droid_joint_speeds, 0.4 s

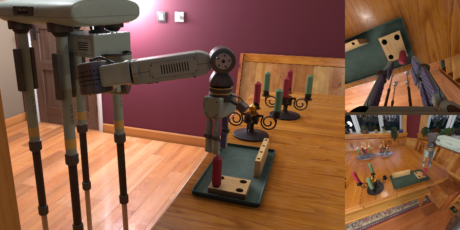R joints 62 102 -81 92 -78 99 40, 742 -134 930, 0 0 -100, -13 -99 0, 44. Torso joints 616. Base. Camera 1164 -1002 1324, -53 79 -30, 83 56 0

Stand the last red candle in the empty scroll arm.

[0.01, -0.04, -0.04, 0.03, -0.04, -0.04, 0.00, 0.64, 0.000, 0.000, 0.000, 0.000]
